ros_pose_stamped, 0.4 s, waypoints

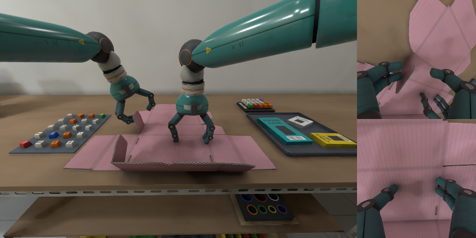R 548 -39 19, 1 -1 -100, 1 -100 1, 77, tips 0 -47 145, 12 47 146, -12 47 147. L 639 133 54, 21 -32 -93, 53 -76 38, 50, tips 0 34 131, 12 -32 132, -12 -34 132. Base. Head 0 28. Camera 197 0 272, 88 0 -47, 0 -100 0
right_pose: {position: {x: 0.5482, y: -0.0387, z: 0.0189}, orientation: {x: 1.000, y: 0.005, z: 0.003, w: 0.006}}
right_gripper: {position: 0.0771}
right_thumb: {thumb_x: 0.0000, thumb_y: -0.0470, thumb_z: 0.1453}
right_index: {index_x: 0.0115, index_y: 0.0470, index_z: 0.1464}
right_middle: {middle_x: -0.0115, middle_y: 0.0474, middle_z: 0.1466}
left_pose: {position: {x: 0.6391, y: 0.1334, z: 0.0543}, orientation: {x: 0.937, y: 0.293, z: 0.053, w: 0.185}}
left_gripper: {position: 0.0499}
left_thumb: {thumb_x: 0.0000, thumb_y: 0.0339, thumb_z: 0.1307}
left_index: {index_x: 0.0115, index_y: -0.0325, index_z: 0.1315}
left_middle: {middle_x: -0.0115, middle_y: -0.0337, middle_z: 0.1318}
base: {forward: 0.0000, left: 0.0000, turn_left: 0.000}
head: {pan: 0.002, tilt: 0.489}

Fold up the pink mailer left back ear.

right_pose: {position: {x: 0.5462, y: -0.0396, z: 0.0007}, orientation: {x: 1.000, y: 0.012, z: 0.003, w: 0.013}}
right_gripper: {position: 0.0884}
right_thumb: {thumb_x: 0.0000, thumb_y: -0.0554, thumb_z: 0.1454}
right_index: {index_x: 0.0115, index_y: 0.0468, index_z: 0.1462}
right_middle: {middle_x: -0.0115, middle_y: 0.0525, middle_z: 0.1477}
left_pose: {position: {x: 0.6392, y: 0.0884, z: 0.0393}, orientation: {x: 0.939, y: 0.294, z: 0.050, w: 0.169}}
left_thumb: {thumb_x: 0.0000, thumb_y: 0.0341, thumb_z: 0.1307}
left_index: {index_x: 0.0115, index_y: -0.0328, index_z: 0.1316}
left_middle: {middle_x: -0.0115, middle_y: -0.0319, middle_z: 0.1318}
base: {forward: 0.0000, left: -0.0010, turn_left: 0.000}
